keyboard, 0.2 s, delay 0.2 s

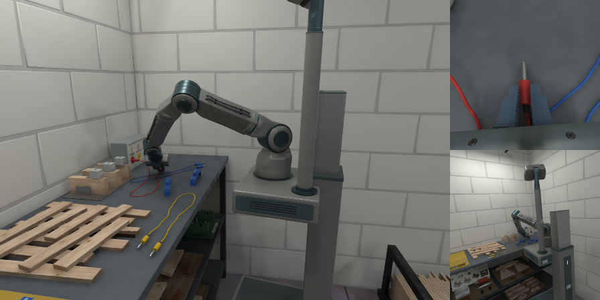R -328 448 1409, 0 69 72, 100 1 -1, 13. Base. Camera 467, 0 24 97, 100 0 0

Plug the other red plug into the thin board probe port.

> a5 r28 s4 k4 e7 j11 x12
